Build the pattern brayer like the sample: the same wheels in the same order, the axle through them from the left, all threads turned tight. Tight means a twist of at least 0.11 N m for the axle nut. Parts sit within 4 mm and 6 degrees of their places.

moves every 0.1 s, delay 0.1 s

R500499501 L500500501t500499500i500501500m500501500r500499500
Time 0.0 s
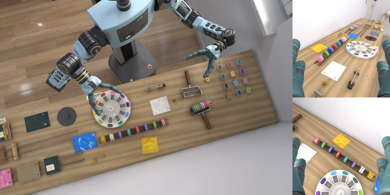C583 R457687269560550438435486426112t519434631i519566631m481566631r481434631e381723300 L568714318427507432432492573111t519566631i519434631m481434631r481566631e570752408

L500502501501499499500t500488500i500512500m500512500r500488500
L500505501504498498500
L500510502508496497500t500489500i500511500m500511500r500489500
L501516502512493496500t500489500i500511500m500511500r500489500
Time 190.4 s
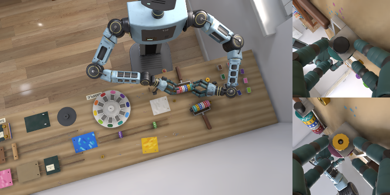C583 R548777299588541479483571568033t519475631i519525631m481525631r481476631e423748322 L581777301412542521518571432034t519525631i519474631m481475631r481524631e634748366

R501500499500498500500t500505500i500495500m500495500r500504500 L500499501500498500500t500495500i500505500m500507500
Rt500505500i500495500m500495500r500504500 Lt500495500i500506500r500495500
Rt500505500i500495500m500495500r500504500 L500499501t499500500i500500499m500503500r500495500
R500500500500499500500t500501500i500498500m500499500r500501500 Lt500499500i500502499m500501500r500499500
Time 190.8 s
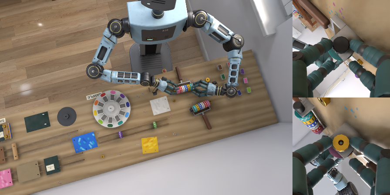C583 R548777299589541480482571568023t519481631i519520631m481519631r481481631e424747321 L581777301412542520519571432022t519519631i519481632m481482631r481519631e634747366

Rt500510496i500484494m500486495r500514495 Lt500488496i500519493m500516494r500485494
Rt500518491i500472486m500474487r500526487 Lt500478489i500533483m500530484r500471484
Rt500515493i500477489m500480490r500520490 Lt500474486i500537478m500533479r500467479
R499499501t500509496i500486494m500497498r500503498 Lt500478489i500533482m500520488r500481488
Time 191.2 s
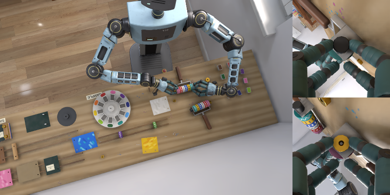C583 R548777299589542481482571568018t519483631i519517631m481507627r481493627e424746321 L581777301412542520519571432018t519517631i519483631m481495627r481507627e634747366

Rt500507498i500487495m500499500r500501500 Lt500481491i500530484m500516491r500485491
Ri500488495m500499500 Lt500482492i500529485m500514492r500486492
Rt500508497i500486495m500498499 Lt500483492i500527486m500513492r500487493
Rr500502499 Lt500483493i500527487m500513493r500488494
Li500526487m500512493
R499499501501500500500 L499499501499499500500t500483493
R499498500505500501500e502490496 L499498502495500499500
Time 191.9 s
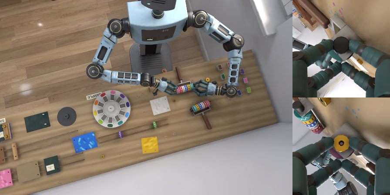C583 R548777298589542481482571568018t519483630i519517631m481507627r481494627e424746321 L581777301412542520519571432017t519517630i519483631m481495626r481506627e634747366

R499497500510500502500 L499497503490500497500
R500497499515500504500e508470489 L499496504484500496500t500484493i500525488m500511494r500489494
R500497498520500505500 L499496505479500494500
R500497497523500506500 L498496505477500494500
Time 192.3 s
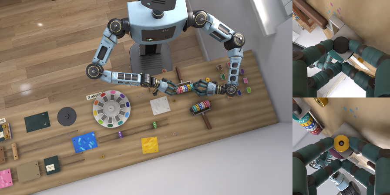C583 R548777298588545485480564574018t519483630i519518631m481507627r481494627e425742319 L581777301412545516520564426017t519517630i519483631m481495626r481506627e636746369

R500496496524501507500i500486494 L498497505476500494500
R500496496522500506500m500497499r500503499 L498497505478500494500
R500497498519500505500t500510497i500484493m500495498r500504498 L499497504481500495500i500526487m500512493r500488493
Rt500509497i500485494m500497498r500503498
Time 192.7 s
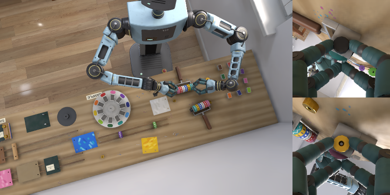C583 R548776297585553496477543587018t519483630i519517631m481507627r481494627e428734316 L581776302416554503524543413017t519517630i519483631m481495626r481506627e639743376

Rt500510497i500483494m500495498r500505498 L499498502493500498500
R499498501t500508497i500485494m500497499r500503499
R499498501501500500500
Ri500486494m500498499r500502499
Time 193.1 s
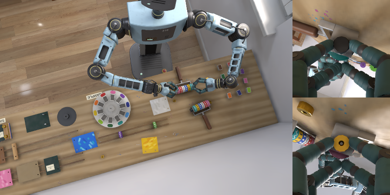C583 R548776297583555502476533591018t519483630i519517631m481507627r481494627e429735316 L580776303417556497525532409017t519517630i519483631m481495626r481506626e640742380

hold
Lt500483493i499526487m500513493r500487493
hold
hold
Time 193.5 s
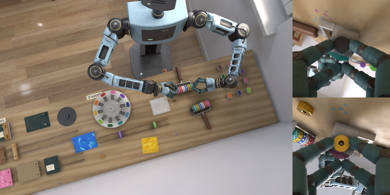C583 R549776297583555503476532591018t519483630i519517630m481507627r481494627e429735316 L580776303417556497525532409017t519517630i519483631m481495626r481506626e640742380

hold
hold
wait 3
R499499500506500502500 L499499503494500498500
R500499498513500504500 L499498504487500496500
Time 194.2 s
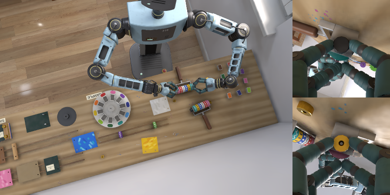C583 R549776297583555503476533591018t519483630i519517630m481507627r481494627e429735316 L580776303417556497525532409017t519517630i519483631m481495626r481506626e640742380

R500498497520500506500t500510497i500483494m500495498r500505498 L499498506480500494500
R501498496525500506500t500509497i500485494m500497498r500503498 L498498506475500493500
R500498496525500506500 L498499507475500493500
R500498497523500505500m500497499r500502499 L498498506477501494500
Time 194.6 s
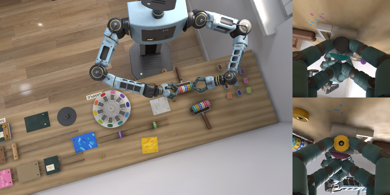C583 R549776296580558513474514596018t519483630i519517630m481507627r481494627e433736315 L580776303420559487526514405017t519517630i519483631m481495626r481506626e642739385

R500498498515500504500t500508497 L499499505484501496500
Rt500509497m500497499r500503499 L499499503
hold
R499499501501500500500
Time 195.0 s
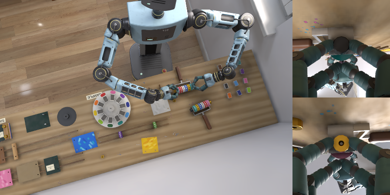C583 R549776295577559525474493596018t519483630i519517630m481507627r481494627e437738313 L580776304423559475526493404017t519517630i519483631m481495626r481506626e643734392

hold
hold
Rt500511496i499482492m500494497r500506497
R499499501501500500500t500514495i499478490m500490495r500510495 L499499501499500499500
R499499500506500502500t500512495i499480491m500492496r500508496 L499499502494500498500
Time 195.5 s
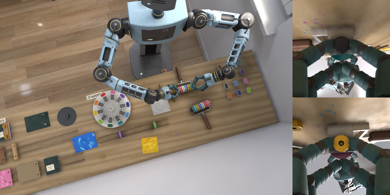C583 R549776295577558525474493596018t519483630i519517630m481507627r481494627e437738313 L580776304423559475525493404017t519517630i519483631m481495626r481506626e643734392

R499499498513500503500t500508497i499486494m500498499r500501499 L499499504487500496500
R500499496520500505500i499486495 L498500505480500495500
R500500496525500506500t500508498i499486495 L498500506475500494500
R500500496525500507500t500509497i499485494m500497498r500504498 L498500506475500493500
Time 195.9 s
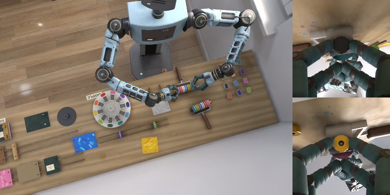C583 R549776294575557534474478594018t519483630i519517630m481507627r481493627e440739313 L580776305425558467525478406017t519517630i519483631m481495626r481506626e643732395

R500500497522500506500i499484494m500496498 L499501506477500494500
R500500498515500504500t500511496i499483493m500495498r500506498 L499500504484500495500
Ri499483493 L499500503
Rt500509497i499485494m500497499r500503499
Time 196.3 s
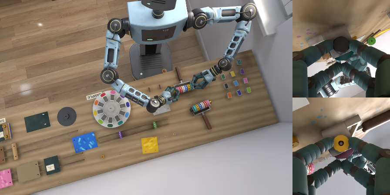C583 R550776294571553546476456587018t518483630i519517630m481506627r481494627e447741311 L580776306429553454523456413017t519517630i519483631m481495626r481506626e643726401

Ri499485494
Rt500510497i499484494m500496498r500504498
Rt500512496i499481492m500493497r500507497
Rt500508497i499486495m500498499r500502499
R499499500503500501500i499487495 L499499502497500499500
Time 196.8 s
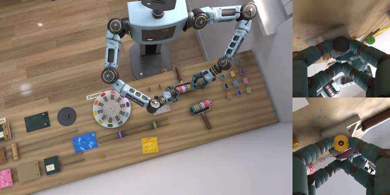C583 R550776293571552547477455586018t518483630i519517630m481507627r481494627e447741311 L580776306429553453522454414017t519517630i519483631m481495626r481506626e642725402

R499500499507500502500i499487495m500499499r500501499 L499500502493500498500
R499500499511500503500i499487495 L499500503489500497500
R499501498514500504500i499486495m500498499r500502499 L499501503486500496500
R499501498516501504500t500509497i499485494m500496499r500504499 L499501504484500496500
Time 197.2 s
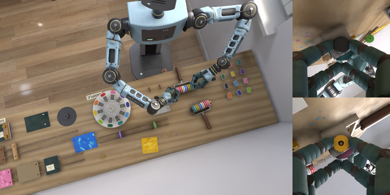C583 R550776293570550551478448582018t518483630i519517630m481507627r481493627e449741311 L580776306430551449522447418017t519517630i519483631m481495626r481506626e642724403

R500501498516500504500t500510497i499485494 L499501504484500496500
R500501499514500504500i499485494m500496498 L499501504485500496500
R499500499512500503500i499485494 L499501503488500497500
R499500500508500502500t500509497i499486495m500497499r500502499 L499500503492500498500
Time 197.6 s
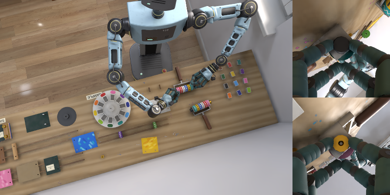C583 R550777292568544559480434572018t518483630i519517630m481507627r481494627e455743311 L579777307432544441519433428017t519517630i519483631m481495626r481506626e642723405

Rt500507498i499489496m500500499r500500499 L499500502
Ri499488496 L499499502498500499500
Rt500509496i499485494m500496498r500504498
Rt500508497i499487495m500498499r500502499 L499499501
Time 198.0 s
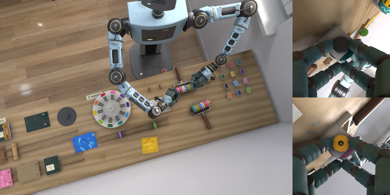C583 R550777292568541561481430569018t518482631i519517630m481508627r481493627e457744311 L579777307433542439518430431017t519517630i519483631m481495626r481506626e642723406

Rt500510497i499485494m500496499r500504499
Rt500509497i499486495m500495498r500505498 Lt500487495i499520491m500509495r500491495
Rt500503499i500495498m500498499r500502499 Lt500496499i500507498m500503499r500497499
Rt500499500i500501500m500501500r500499500 Lt500501500i500499500m500499500r500501500
Rt500497500i500503500m500504500r500496500 Lt500503500i500497500m500497500r500503500
Rt500495500i500505500m500505500r500495500 Lt500505500i500495500m500495500r500505500
Rt500493500i500508500m500512502r500488502 Lt500508500i500493500m500487502r500512502
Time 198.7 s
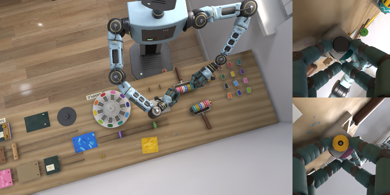C583 R550777292568541561481430569022t518480631i519518631m481508627r481493627e457744311 L579777307433542439518429431022t519519631i519481631m481493627r481508627e642723406

Rt500495500i500505500m500513503r500487503 Lt500505500i500495500m500486503r500513503
R499500501t500498500m500511503r500488503 Lm500487503r500512503
Rm500507502r500492502 Lm500491502
Rm500504502r500495502 Lr500505502
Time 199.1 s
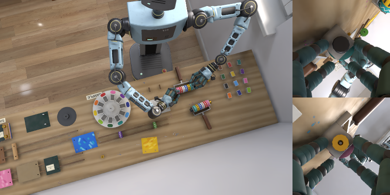C583 R550777292568541561481430569034t518474631i519524631m481520629r481480629e457744311 L579777307433542439518429432034t519525631i519475631m481481629r481520629e642723406

R499499501499500500500m500503501 L499499501501500500500m500497501
R497498502493500498500 L501498500507500502500
R495497503485500496500r500499500 L503497499515500504500
R494496504476500494500 L504496498523500506500
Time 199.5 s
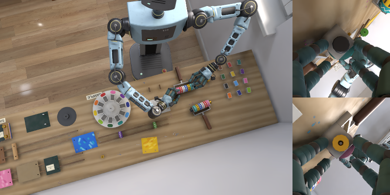C583 R550777292568542560481431570033t518475631i519524631m481524631r481475631e457744311 L579777307433543440518431430034t519525631i519475631m481476631r481525631e642723406

R494495505470500492500 L504496497530500507500
R494496507465500490500 L504496495536500509500
R495496508460500489500 L503497493540499510500
R496497509458500489500 L503498492543499511500
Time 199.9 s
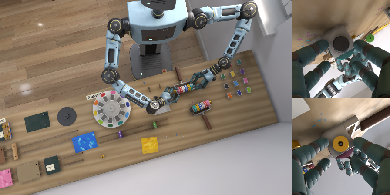C583 R548776293571553546477455586033t518475631i519524631m481525631r481475631e446741312 L581776307428553454522455414034t519525631i519475631m481475631r481525631e642725402

R496497509457500489500 L502498492544499511500e498538457
R497498510459500489500 L501499493542499510500
R498498510462500489500e474487508 L499499493538500509500
R501499510467499490500e481487506 L497500494533500507500
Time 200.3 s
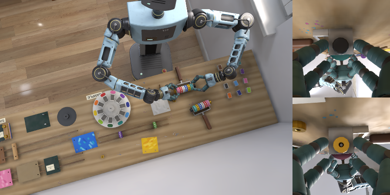C583 R548776295578559519475502597033t518475631i519524631m481525631r481475631e434738314 L582776304421558480526501403034t519525631i519474631m481475631r481525631e642736390

R502499509473499492500e488490504 L496500495528500506500
R502499507482499495500e494494502 L496500497519500504500
hold
hold
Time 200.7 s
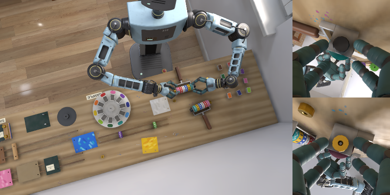C583 R548776297583555501476534591033t518475631i519524631m481525631r481475631e429734316 L581776303417556499525535409034t519525631i519474631m481475631r481525631e640742379

hold
hold
hold
R500500500500499499500t500510500i500491500m500490500r500510500 L500500501500499500500t500490500i500510500m500510500r500494500
R501500499500498499500t500507498i500490497m500489497r500511497 L500500501500497500500
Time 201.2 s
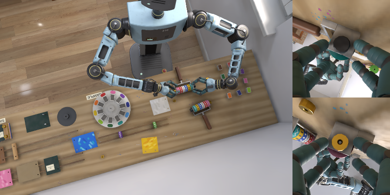C583 R548776297584555500476538589033t518475631i519524631m481525631r481475631e429734316 L581776303417555501524538411034t519525631i519474631m481475631r481525631e639743378

R501500499t500503500i500497500m500497500r500504500 Lt500496500i500505500m500505500r500494500
Ri500502501m500496501r500504501 Lt500501500i500502500m500504500r500494500
R500499500500499500500t500511497i500484495m500485495r500515495 Lt500495498i500509497m500507497r500492497
Rt500521491i500470485m500470484r500530484 Lt500483493i500526488m500524489r500476489
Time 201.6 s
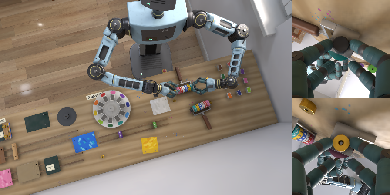C583 R549776297584554501475538589023t518480630i519519630m481518630r481482630e429735316 L581776303417555499526538411022t519519631i519481631m481483631r481519631e640742379

Rt500523489i500466481m500469480r500531480 Lt500473487i500538477m500535478r500465478
Rt500516493i500474487m500486491r500514491 Lt500472485i500540474m500532478r500468478
Rt500512496i500480491m500492496r500508496 Lt500474487i500538476m500524483r500476484
Ri500479491 Lt499476489i500536479m500521486r500478486
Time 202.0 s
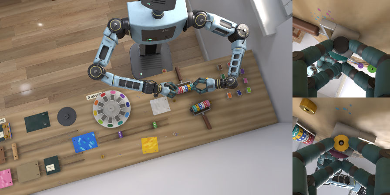C583 R549776296584554502474538589017t518484629i519517630m481505626r481495626e430735316 L581776303417555499526538411017t519516630i519483631m481496626r481506626e640742379

Ri500478490m500491495r500509495 Lt499478490i500534481m500520488r500480488
Rt500514495m500490495r500510495 Li500533482m500519489r500481489
Ri500477489m500489494r500511494 Lt500479491i500532482m500518489r500482489
Rt500514494 Lt500480492i500531484m500517490r500483490
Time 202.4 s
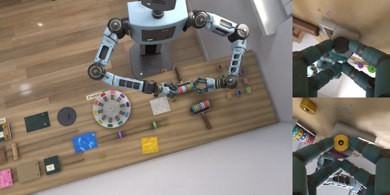C583 R549776296584554502474538589017t518483630i519517630m481506626r481494626e430735316 L581776303417555499527538411017t518516630i519483631m481496626r481506627e640742379

Ri500476489m500488494r500512494 Lt500481492m500516490
Rt500515494i500476488m500488493r500512493 Li500530485m500515491r500484491
Ri500475488m500487493r500513493 Li500529486r500485492
Rt500516493i500474487m500486492r500514492 L499499501499500500500t500482493i500528487m500513493r500486493
R499499500503500501500i500473487 L499499502496500499500t500483493i500527487r500487493
R499499499508500503500t500517493i500473486m500485491r500515491 L498499503491500498500
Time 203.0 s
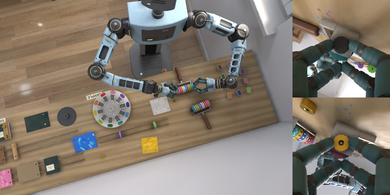C583 R549776296584554502474538589017t518484630i519517630m481505626r481494626e430735316 L581776303417555498527538411017t518516630i519483631m481496626r481507627e640742379

R500498499513500504500i500472485r500516491 L498498504487500496500t500484494i500526488m500512494r500488494
R500498499515500504500t501517492i500471484m500484490r500516490 L498498504485500495500
R500498499512500503500t501518492m500483490r500517490 L499498503488500496500i499525488m500511494
Ri500470483r500517489 L499499502t500485494i499525489r500489494
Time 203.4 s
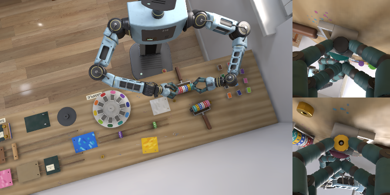C583 R549776296582557508473527592017t518484630i519517630m481505626r481495626e431736315 L581776303418557492528527408017t519516630i519483631m481496627r481507627e641740383

Rt500520490i500468481m500480487r500520487 Li499524489m500510494
Rt500523488i500465478m500477484r500523484 Li499523490m500509495r500490495
Lt500486495i499523490
Rt500522489i500464477 Li499523490
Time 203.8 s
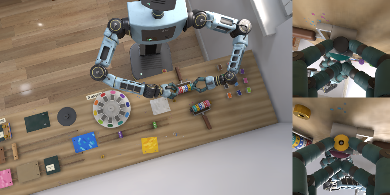C583 R549776296581557511472521594016t519484629i519517630m481505626r481495626e432737315 L581776303420558489528520406017t519516630i519483631m481496627r481507627e641739385

Li499523490
hold
R499499500504500501500 L499499502496500499500
R499499499509500503500 L499499503491500498500
